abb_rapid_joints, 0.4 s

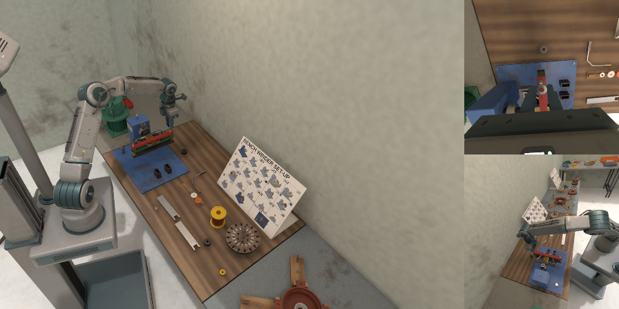R joints -69 44 -44 77 30 71 3, 493 407 1053, 0 -1 -100, 35 -94 1, 22. Torso joints 558. Base. Camera 311 -853 2033, 30 67 -68, 94 -33 9
MoveAbsJ [-68.6,44.2,-43.5,77.0,30.3,71.1,3.1], vmax, fine, tool0;
g_MoveTo 21.8;
Set_torso [558.0];
Set_base [0.0,0.0,0.0];

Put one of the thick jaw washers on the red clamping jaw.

MoveAbsJ [-68.5,45.0,-43.0,78.0,31.0,68.9,3.4], vmax, fine, tool0;
g_MoveTo 0.0;
